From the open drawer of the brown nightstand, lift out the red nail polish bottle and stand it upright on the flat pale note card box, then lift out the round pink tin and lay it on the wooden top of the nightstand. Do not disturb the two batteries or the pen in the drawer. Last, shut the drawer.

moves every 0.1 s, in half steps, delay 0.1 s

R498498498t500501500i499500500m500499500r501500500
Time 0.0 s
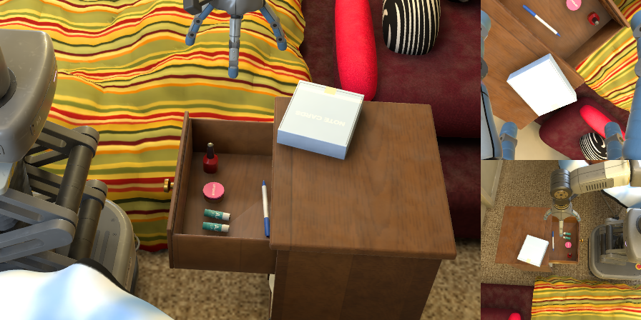C546 R501682490499600500504500600126t500427623i572500623m500572623r428500623e433613488

R496504500502502500500t500512500i488500500m500488500r512500500
R496514502504504502500
R494534504510510506500t500510499i490500499m500490499r510500499
R490558508516516508500t500507499i490500499m500490499r510500499
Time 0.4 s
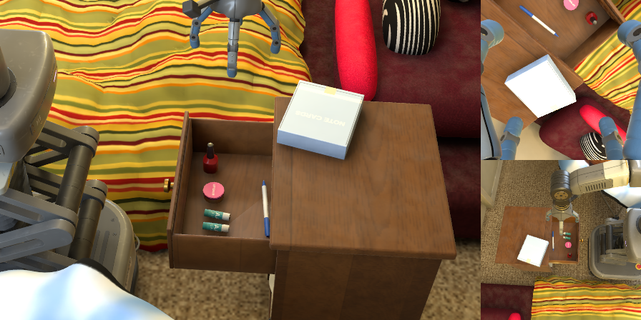C546 R501684490498600502507498600109t500438624i561500624m500561624r439500624e434613487

R488574512520520510500t500506500i489500500m500489500r511500500
R486580514522522512500t500505500i488500500m500488500r512500500
R486584514522522512500t500506500i488500500m500488500r512500500
R486586514522522512500t500507500i488500500m500488500r512500500
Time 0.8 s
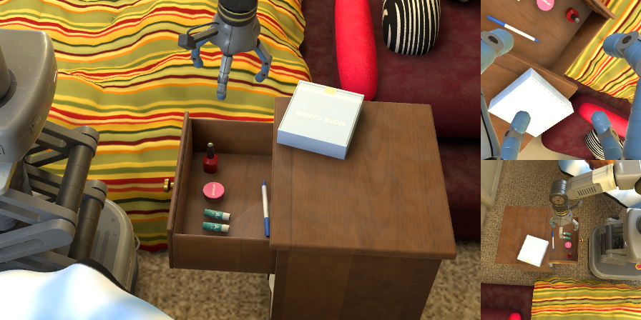C546 R497703494490598519525484596087t500447623i547500623m500547623r453500623e440619485

R486586512522522512500t500508500i488500500m500488500r512500500
R486584512524522512500t500508500i488500500m500488500r512500500
R486584514524524512500t500509500i488500500m500488500r512500500
R486586514522524512500t500512500i488500500m500488500r512500500
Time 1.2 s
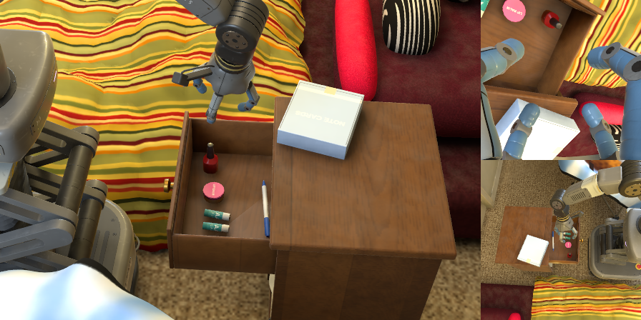C546 R495722498485592538542471586063t500457623i533500623m500533623r467500623e448628481

R486586514522524512500t500512500i488500500m500488500r512500500
R488584516524522512500t500512500i495500500m500495500r505500500
R488582520522522512500t500512500i495500500m500495500r505500500
R490576522520522512500t500503499i494500498m500494498r506500498
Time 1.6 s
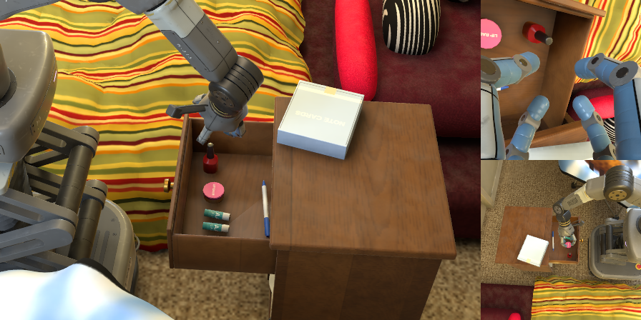C546 R492741502485582554559464572038t500472623i524500623m500524623r476500623e455643477

R492558518516516508500t500510496i480500492m500480492r520500492
R496540512512510504500t500504499i494500498m500494498r506500498
R498520506506506502500t500513496i487500493m500486493r514500493
Rt500500502i510500504m500510504r490500504
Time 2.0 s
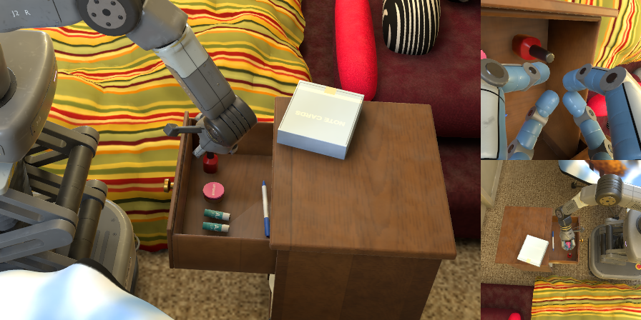C546 R491751505486577563567461563017t500481621i511500619m500511619r489500619e458652475

hold
hold
hold
hold
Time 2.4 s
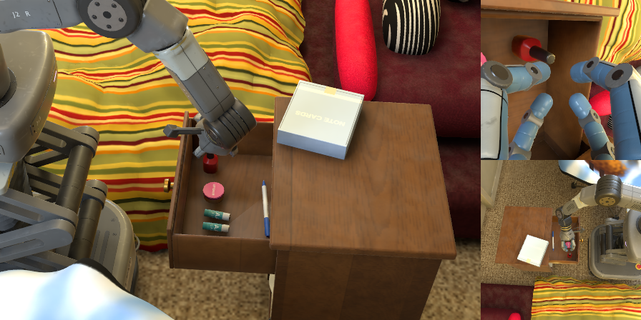C546 R491751505486577563567461563028t500479623i520500623m500520623r480500623e458652475

hold
R498496500
hold
R498496498
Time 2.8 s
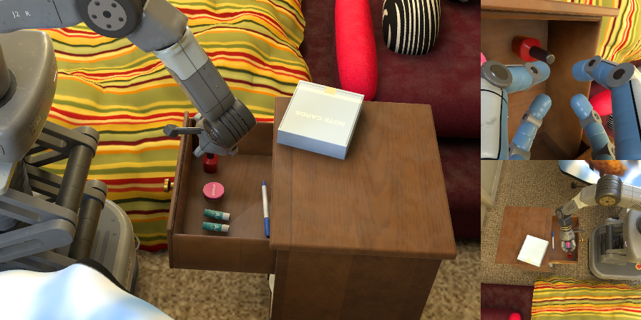C546 R491751505486577563567461563029t500479623i521500623m500521623r479500623e458652475

hold
hold
R496508504
R494522510
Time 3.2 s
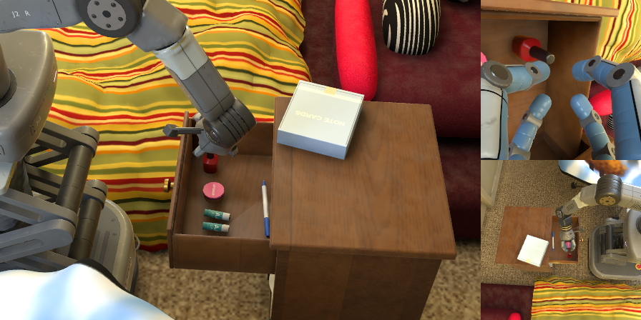C546 R491751505486577563567461563029t500479623i521500623m500521623r479500623e458652475

R494536516
R494544518
R494538516
R494530512
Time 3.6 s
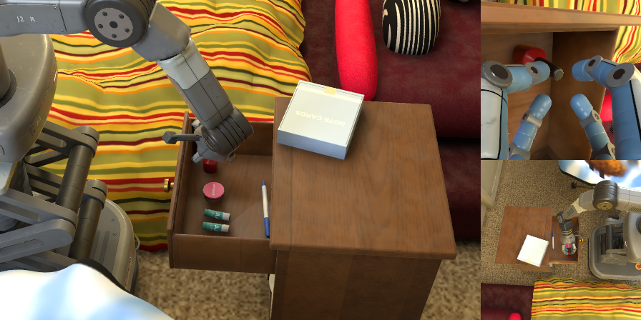C546 R490759509486577563567461563029t500479623i521500623m500521623r479500623e459657477

R496524508
R498518506
R498510504
hold
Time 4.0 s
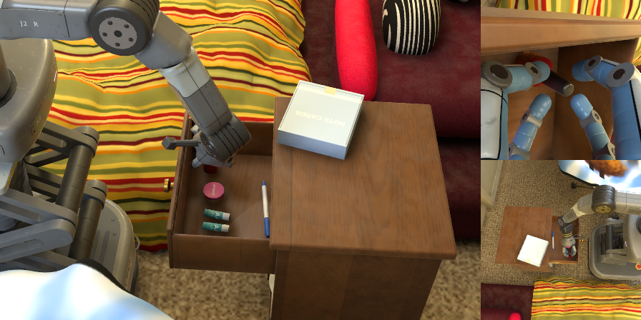C546 R489764510486577563567461563029t500479623i521500623m500521623r479500623e460662478

hold
hold
Rt500504500i495500500m500495500r505500500
hold
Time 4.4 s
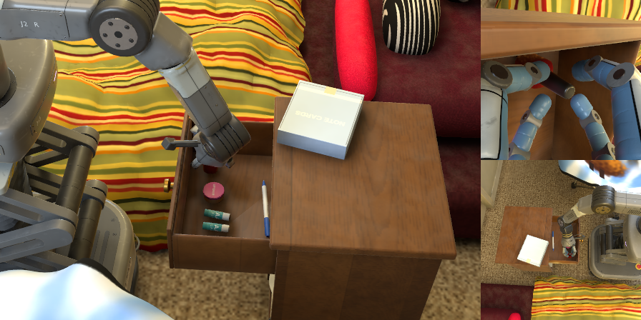C546 R489764511486577563567461563028t500479623i521500623m500521623r479500623e460663478

Rt500504500i495500500m500495500r505500500
Rt500504500i495500500m500495500r505500500
Rt500504500i495500500m500495500r505500500
Rt500504500i495500500m500495500r505500500
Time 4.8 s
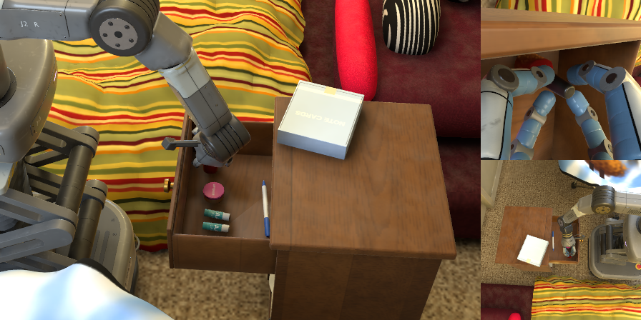C546 R489764511486577563567461563018t500484623i515500623m500515623r485500623e460662478

Rt500504501i494500500m500494500r506500500
Rt500504500i499500499m500499499r501500499
Rt500502500i497500499m500497499r503500499
Rt500504498i491500496m500492496r508500496
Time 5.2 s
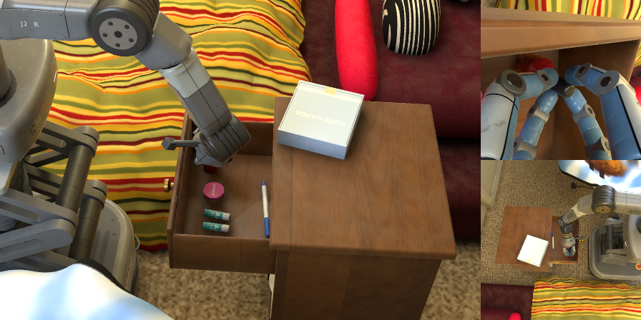C546 R489764511486577563567461563012t500488624i514500624m500514624r486500624e460662478

Rt500507496i486500493m500486493r513500494
hold
Rm500488494
Ri488500494
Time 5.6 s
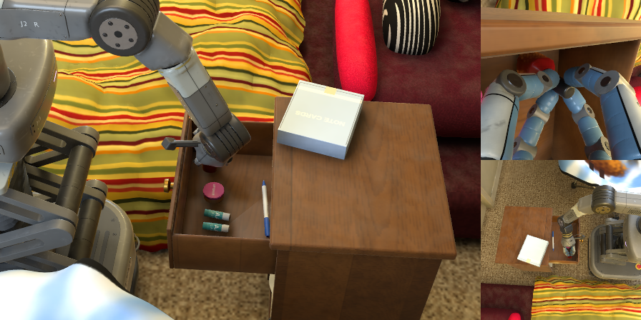C546 R489764511486577563567461563010t500489623i513500624m500512623r488500624e460662478

hold
hold
R498486500
R500474500
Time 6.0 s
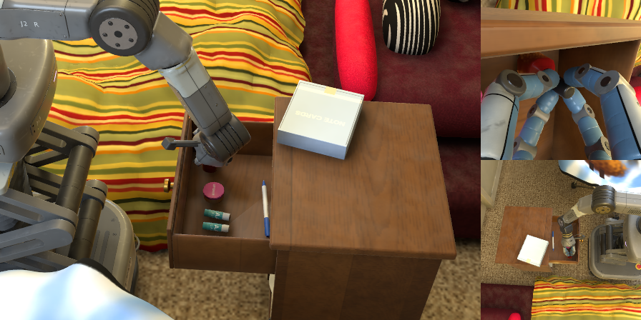C546 R489763511486577563567461563010t500489623i513500624m500512623r489500623e460661478

R502458500500502500500
R504444500500506500500
R510428498498518502500
R518418498496528502500
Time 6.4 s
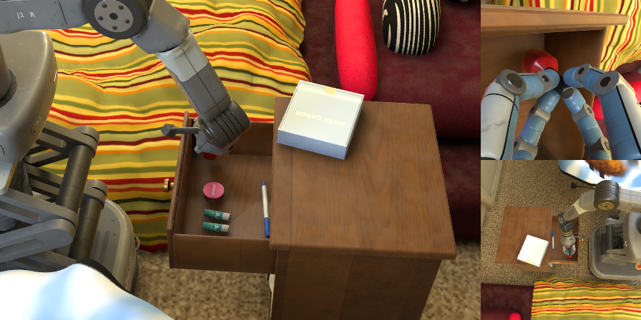C546 R490755511488577563570461561010t500489623i513500624m500512623r489500623e459655478

R524412500494532502500
R524410500494534502500
R524410500494534502500
R526410500494534502500
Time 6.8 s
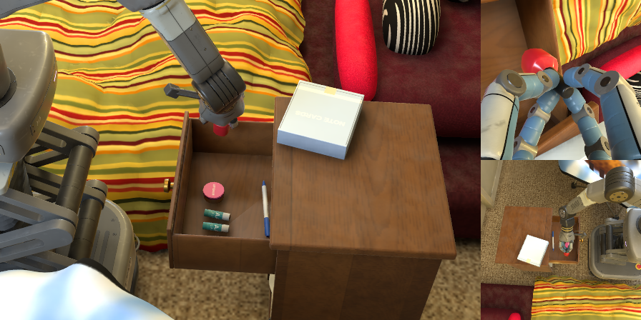C546 R496736511503580560583465543010t500489623i513500624m500512623r489500623e453638480

R532420500496534504500
R540428500496534504500
R552446500494534502500
R564460500494534502500t500506496r509501495
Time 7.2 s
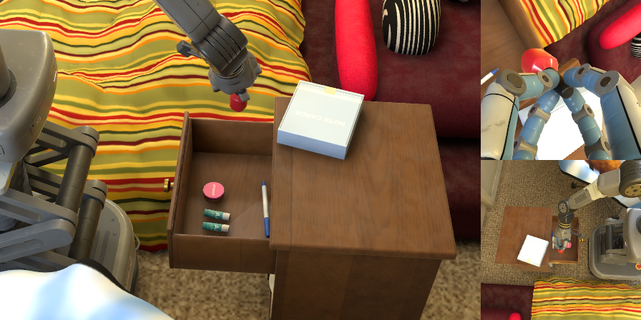C546 R504720511515583554592468522010t500489623i513500624m500512623r489500623e446626482

R576476498494534502500
R584488500494534502500
R590496501494534502500
R590498501494534500500
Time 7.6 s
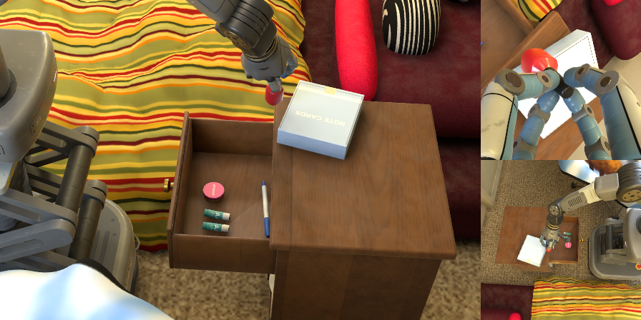C546 R521716511526586544596471500009t500489622i513500624m500512623r489500623e448628485

R584502500494534500500
R574504500494530500500
R550510500496520500500
R524514498498510500500
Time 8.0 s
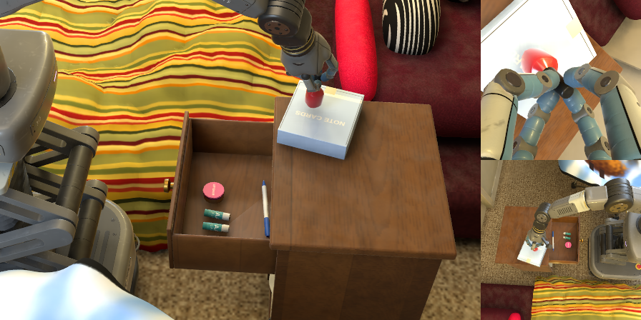C546 R539717511534588533594471481009t500489622i513500624m500512623r489500623e455640488

R508508498500504500500
hold
hold
hold
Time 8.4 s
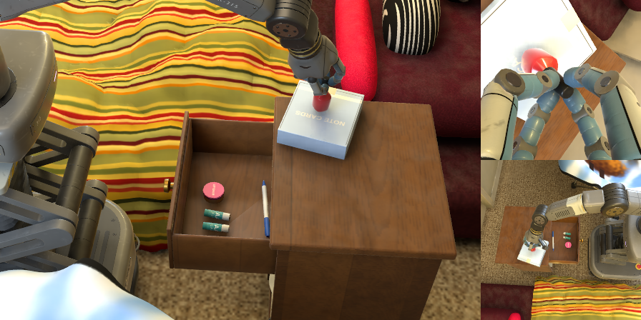C546 R541719511535588532593471478009t500489622i513500624m500512623r489500623e457645489

R498498498i488501494m501489494r509501495
R498502498i488501494m501489494r509501495
R498506498i488501494m501489494r509501495
R498506500i488501494m501489494r509501495
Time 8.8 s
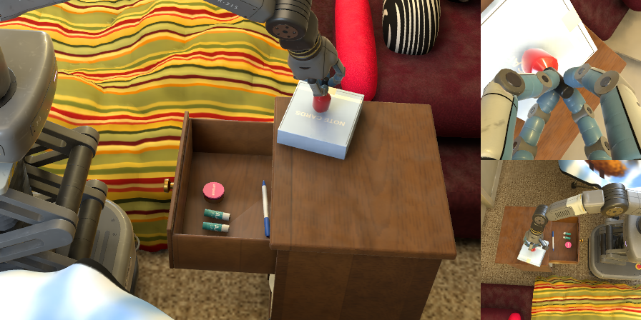C546 R541720511535588532593471478009t500489622i512500624m500512623r489500623e457645489

R498506500i488501494m501489495r509501496
R498506500i488501494m501489495r509501496
R498506498i488501494m502489494r509501496
R498506498i488501494m502489494r509501495
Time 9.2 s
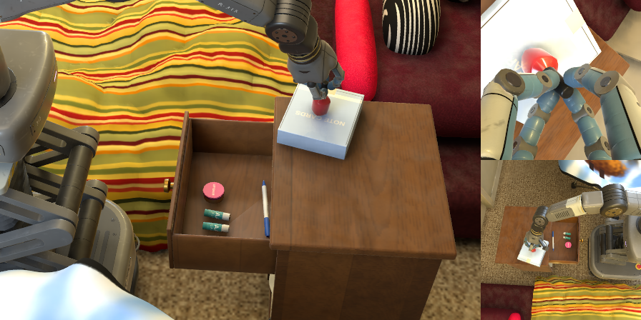C546 R541722511535588532593471478009t500489622i512500624m500512623r489500623e457646489

R498508498i488501494m502489494r509501495
R498496498t500505498i488501494m502489495r509501496
Ri488501494m502489495r508501496
Ri488501494m502489494r509501496
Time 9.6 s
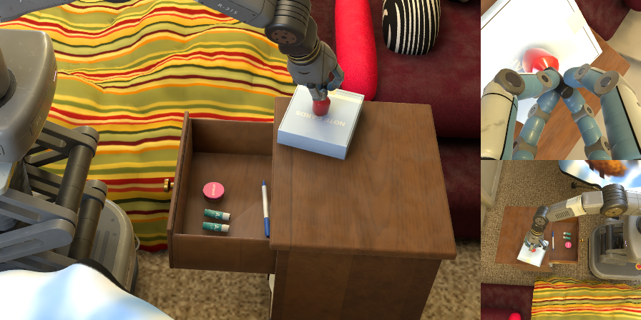C546 R541722511535588532593471478009t500489622i512500624m500511623r489500623e457646489

Ri488501494m502489494r509501496
Ri488501494m502489494r509501496
Ri488501494m502489494r509501495
Rt500504498i492501496m501493496r506501497
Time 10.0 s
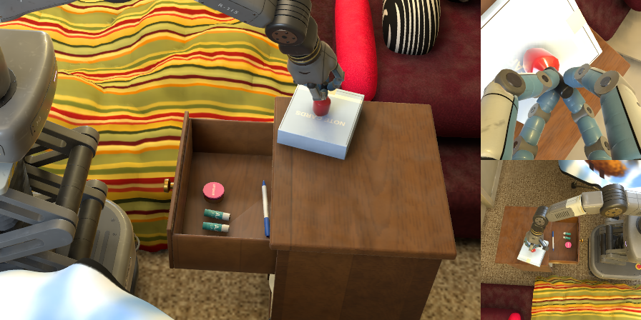C546 R541722511535588532593471478009t500489623i512500624m500511623r489500623e457646489

Rt500501499i498500499m500498499r501500499
Rt500498500i502500500m500501500r498500500
Rt500496500i503500500m500503500r496500500
Rt500493500i506500500m500507500r492500500
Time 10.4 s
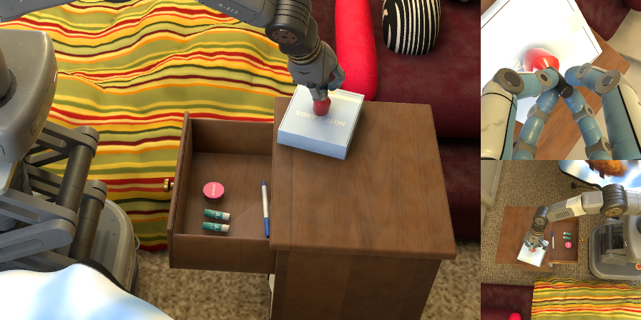C546 R541722511535588532593471478013t500487623i515500624m500513623r487500623e457646489

Rt500482500i518500499m500519499r481500500
Rt500481501i519500500m500520500r480500500
hold
Ri508500500
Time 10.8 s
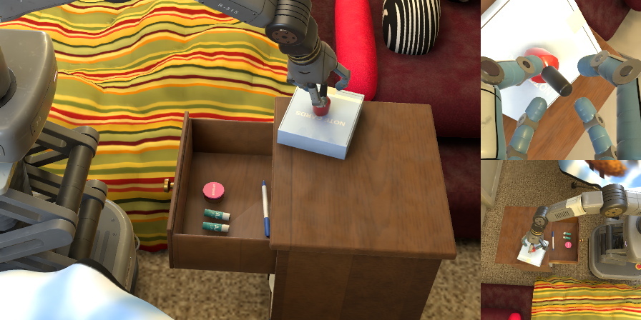C546 R541722511535588532593471478047t500469623i530500624m500530623r470500623e457646489

Rt500498500
hold
hold
hold
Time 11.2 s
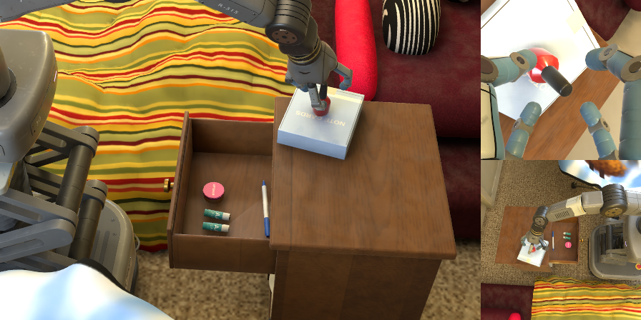C546 R541722511535588532593471478055t500466623i535500624m500535623r465500623e457646489

hold
hold
hold
R498494498
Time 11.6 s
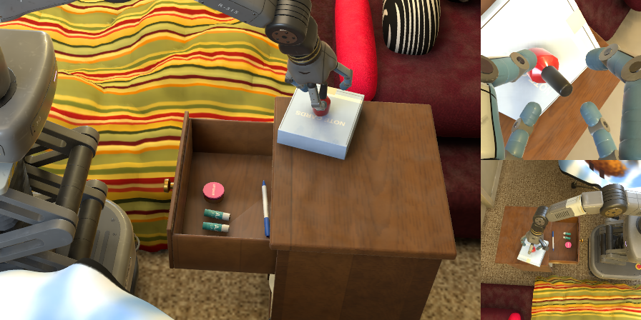C546 R541722511535588532593471478056t500466623i535500624m500535623r465500623e457646489

R496484498
R490474494500502500500
R478468488500504504500
R460470482500508508500
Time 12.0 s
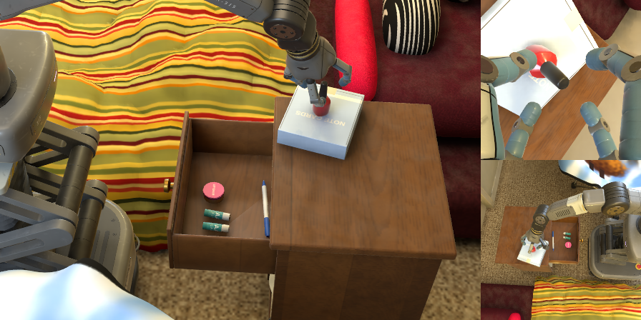C546 R539719510535588532593472477056t500466623i535500624m500535623r465500623e456644489

R434478474498514516500
R416486466496520520500
R406494461496522524500
R402500461496522526500
